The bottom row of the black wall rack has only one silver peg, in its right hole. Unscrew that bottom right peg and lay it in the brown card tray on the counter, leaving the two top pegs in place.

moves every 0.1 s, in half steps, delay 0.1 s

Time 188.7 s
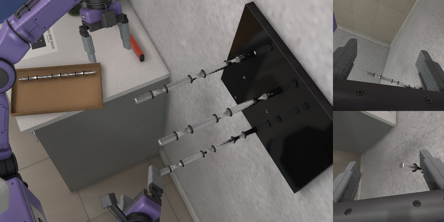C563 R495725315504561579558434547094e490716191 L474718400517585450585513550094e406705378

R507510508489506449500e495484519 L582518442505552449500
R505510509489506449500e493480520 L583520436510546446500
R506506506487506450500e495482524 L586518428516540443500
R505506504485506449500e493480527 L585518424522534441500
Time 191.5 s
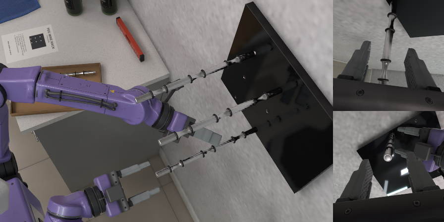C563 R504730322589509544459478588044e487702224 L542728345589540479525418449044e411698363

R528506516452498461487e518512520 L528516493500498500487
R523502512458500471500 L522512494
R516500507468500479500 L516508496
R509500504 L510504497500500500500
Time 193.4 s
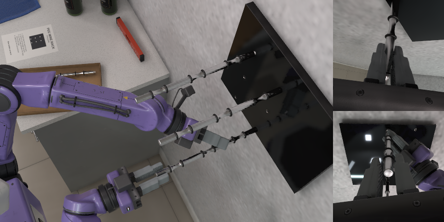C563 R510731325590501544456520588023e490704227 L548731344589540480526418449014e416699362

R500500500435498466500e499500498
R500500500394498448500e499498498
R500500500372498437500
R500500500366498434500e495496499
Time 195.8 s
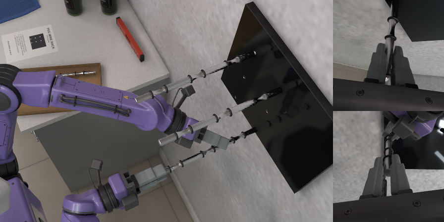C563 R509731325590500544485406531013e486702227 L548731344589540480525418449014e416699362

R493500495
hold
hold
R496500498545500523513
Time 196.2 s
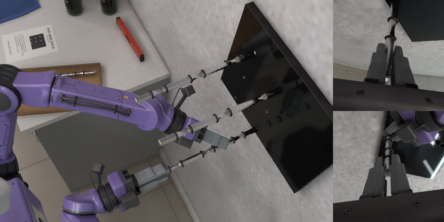C563 R509731325590500544481409538013e486702227 L548731344589540480525418449014e416699362

R499500498590500545500e509504500
R502500499625500562500
R505500501633500567500e514508501
R503500501634500566500
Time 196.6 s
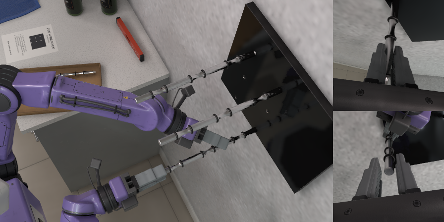C563 R509732325590500545506401488026e487702227 L548731344589540480525418449014e416699362

R500498500634500566500e512506500
R500500500634500566500
R500500500634500569500e512508500
R500500500634500569500
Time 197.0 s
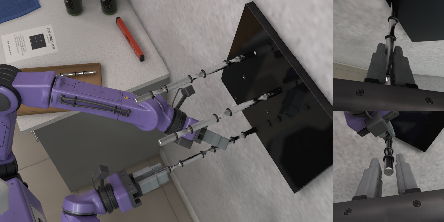C563 R509731325589500545538449423026e489703227 L548731344589540480525418449014e416699362

R500500500635500568500e510506501
R500500500634502566500
R500500500634502566500e511506503
R500500500633500567500
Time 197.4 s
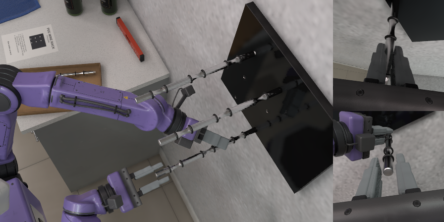C563 R509731325590500545540545420026e490704227 L548731344589540480526418449014e416699362

R500500500635500568500e512508500
R500500500635500568500
R500500500635502568500e508506502
R500500500633500567500
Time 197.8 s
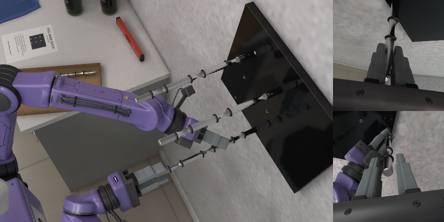C563 R509731325589500545513595473026e491705227 L548731344589540480526418449014e416699362

R500500500633500567500e511508503
R500500500633500567500
R499500498635500568500e511508503
R499500498635500568500
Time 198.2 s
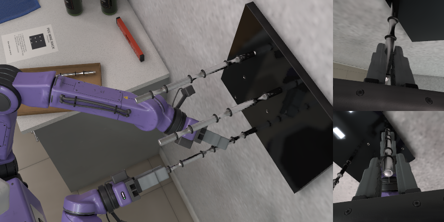C563 R510731325589500545475583549026e492706227 L548731344589540480526418449014e416699362

R500500500626500564500e510508501
R500500500590500545500
R500500500539500519474
R500500500470500485500e498500501
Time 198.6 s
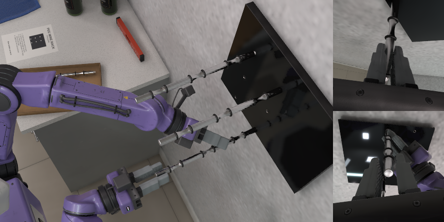C563 R509731325589500545456523587023e494707227 L548731344589540480526418449014e416699362

R500500500416500458500e496498500
R500500500381500441500e496498500
R500500500368500435500
R498500501365500432500e493494500
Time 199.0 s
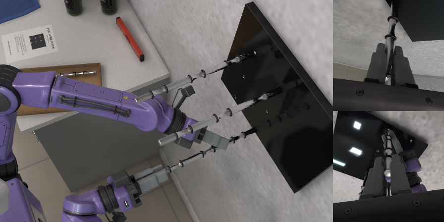C563 R509731325590500544471577557013e493706227 L548731344589540480525418449014e416699362

R498500501365498432500
R498500501366498434500e495496499
R498500501366498434500e495496499
R498502501366498434500
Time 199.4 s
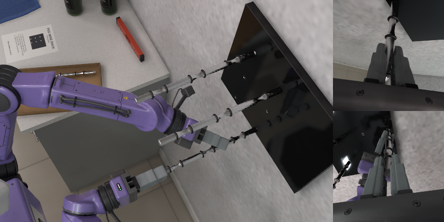C563 R509731325590500544504600492013e491705227 L548731343589540480525418449014e416699362

R498502501365498432500e495496499
R498502501365498432500e496498498
R498502501365498432500
R498502501366498434500e495498499
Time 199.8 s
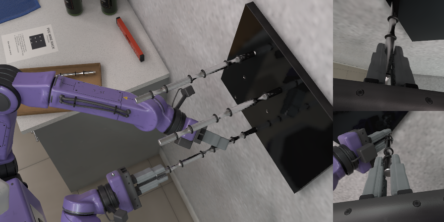C563 R509731325590500544537555425013e490704227 L548731344589540480525418449014e416699362

R498502501366498434500
R497502499366498434500e496498498
R497502499365498432500
R496502498365498432500e496498498
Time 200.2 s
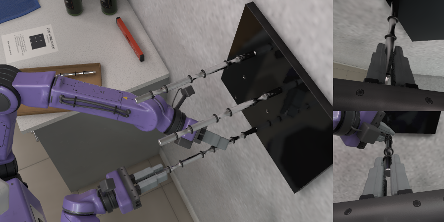C563 R509731325590500544542469415013e489703227 L548731343589540480525418449014e416699362

R496502498365498432500e495498499
R494502497366498434500e496498498
R493502495366498434500
R493502495366498434500e494496497
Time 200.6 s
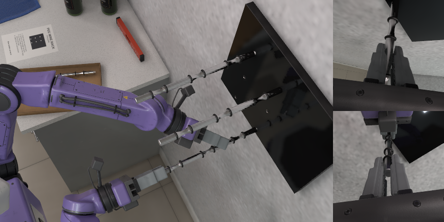C563 R509731325590500544511403478013e487702227 L548731344589540480525418449014e416699362

R492502493372498437500e495498496
R492502493408498456500e498500497
Re498500497
R493500495484498493500
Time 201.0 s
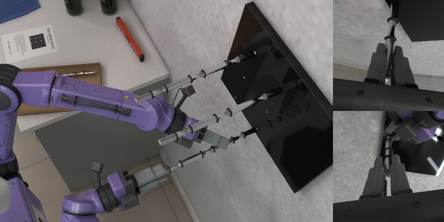C563 R509731325590500544483408534013e487702227 L548731344589540480525418449014e416699362

hold
hold
R495500496545500523514
R499500498590500545500e508506498
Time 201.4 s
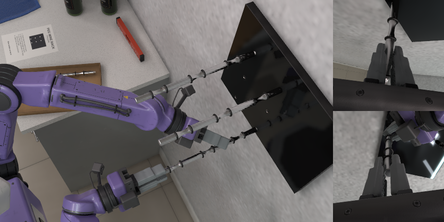C563 R509731325590500544482409537013e487702227 L548731344589540480525418449014e416699362

R502498499625500562500
R504500502633500567500e516510500
R503500501634500566500
R500500500634500566500e512506500
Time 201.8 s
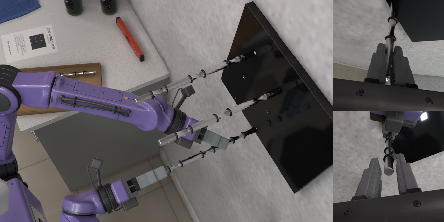C563 R509731325590501544521411459027e488703227 L548731344589540480525418449014e416699362

R500500500634500566500
R500500500635500568500e510506501
R500500500634500566500
R500500500634500566500e510506501
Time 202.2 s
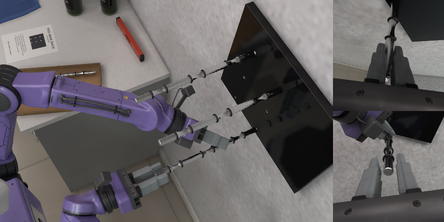C563 R509731325589500545543470415027e489703227 L548731344589540480525418449014e416699362

R500500500634500566500
R500500500634500569500e511508503
R500500500634500569500
R500500500634500569500e511508503
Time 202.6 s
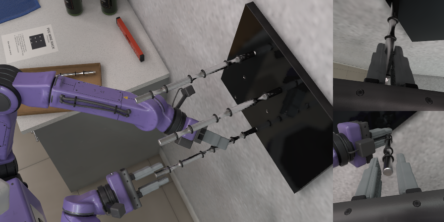C563 R509731325589500545537555426027e490704227 L548731344589540480525418449014e416699362

R500500500634502566500
R500500500634502566500e509508504
R500500500634502566500
R500500500634500569500e510508501
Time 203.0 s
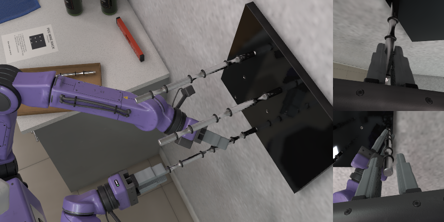C563 R509731325590500544504600492027e491705227 L548731344589540480525418449014e416699362

R500500500634500569500e510508501
R500500500635500568500
R500500500634500566500e508508502
R500500500628500563500
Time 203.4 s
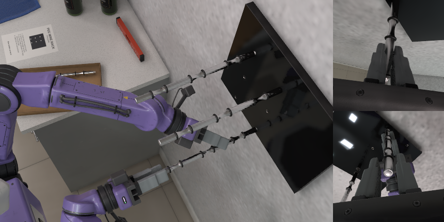C563 R509731325590501545467569565027e493706227 L548731344589540480525418449014e416699362

R500500500590500545500
R500500500540500521473
R500500500469500486500e501502502
R500500500413500457500
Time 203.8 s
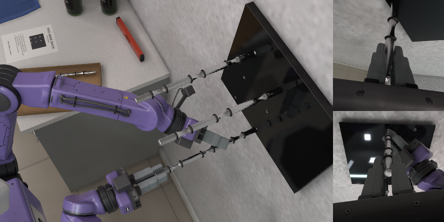C563 R509731325589500545456523587013e493706227 L548731344589540480525418449014e416699362

R500500500380500439500e497498499
R500500500368498435500
R498500501367498433500e497496499
R498500501365498432500
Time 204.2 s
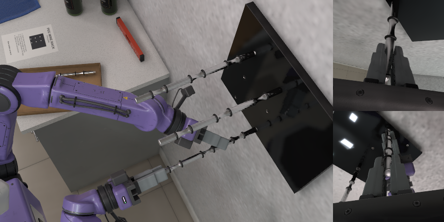C563 R509731325590501544475584549013e493706227 L548731343589540480525418449014e416699362

R498500501365498432500e497498499
R498500501365498432500
R498502501366498434500e498500497
R498502501366498434500
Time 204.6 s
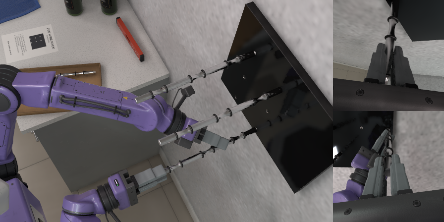C563 R509731325590500544514595472013e491705227 L548731343589540480525418449014e416699362

R498502501366498434500e498498497
R498502501366498434500
R498502501366498434500e498498497
R500502500363498433500e496498498
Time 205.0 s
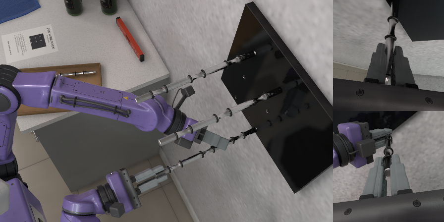C563 R509731325590500544541535416013e490704227 L548731343589540480525418449014e416699362

R497502499363498433500e498498497
R497502499366498434500
R496502498366498434500e494496497
R496502498366498434500e495498496
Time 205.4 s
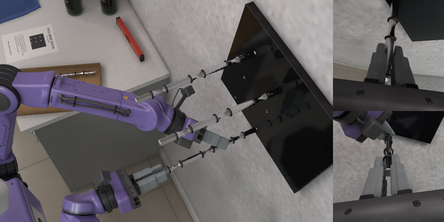C563 R509731325590500544535439429013e488703227 L548731344589540480525418449014e416699362

R494502497365498432500e496498498
R494502497366498434500e495498496
R493502495366498434500
R493502495372498437500e495498496
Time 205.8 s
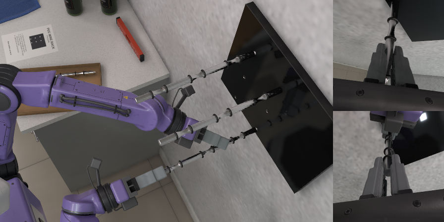C563 R509731325590500544506401488013e488702227 L548731344589540480525418449014e416699362

R491502496408498456500e498498497
hold
R493500495484498493500
hold
